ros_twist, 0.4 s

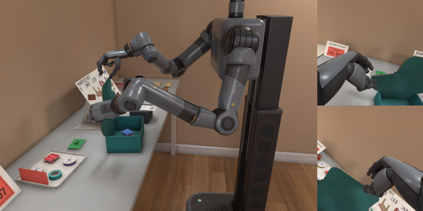R 621 50 340, 40 1 -92, 91 5 40, 30, tips 17 24 123, 26 70 125, 6 70 125, -13 40 67. L 601 257 224, 23 -73 -65, -95 -30 0, 30, tips 17 -24 124, 26 -70 125, 6 -70 124, -13 -40 67. Base. Camera 328 1170 622, 5 -93 -36, -100 -5 -2

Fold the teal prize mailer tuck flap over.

right_twist: {linear: {x: -0.002, y: 0.000, z: -0.038}, angular: {x: 0.02, y: 0.00, z: -0.04}}
right_gripper: {position: 0.022}
right_thumb: {thumb_x: 0.002, thumb_y: 0.017, thumb_z: -0.003}
right_index: {index_x: 0.000, index_y: -0.008, index_z: 0.002}
right_middle: {middle_x: 0.000, middle_y: -0.010, middle_z: -0.003}
right_ring: {ring_x: 0.000, ring_y: 0.000, ring_z: 0.000}
left_twist: {linear: {x: 0.001, y: 0.000, z: 0.002}, angular: {x: 0.00, y: 0.00, z: 0.00}}
left_gripper: {position: 0.030}
left_thumb: {thumb_x: 0.000, thumb_y: 0.000, thumb_z: 0.000}
left_index: {index_x: 0.000, index_y: 0.000, index_z: 0.000}
left_middle: {middle_x: 0.000, middle_y: 0.000, middle_z: 0.000}
left_ring: {ring_x: 0.000, ring_y: 0.000, ring_z: 0.000}
cmd_vel: {linear: {x: 0.000, y: 0.000}, angular: {z: 0.000}}
